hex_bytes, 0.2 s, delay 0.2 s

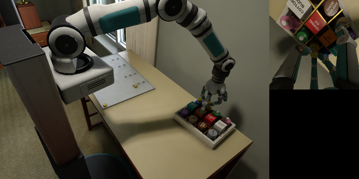R 410 683 711, 0 100 0, -50 0 87, 18, tips 0 -16 146, 89 -29 145, 10 14 146, -10 14 146, -89 -29 145. Base. Camera 799, 0 64 77, 100 0 0

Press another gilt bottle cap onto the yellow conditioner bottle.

80A80681A800800800FAA800800800800800800800800800800800800800800800800800800
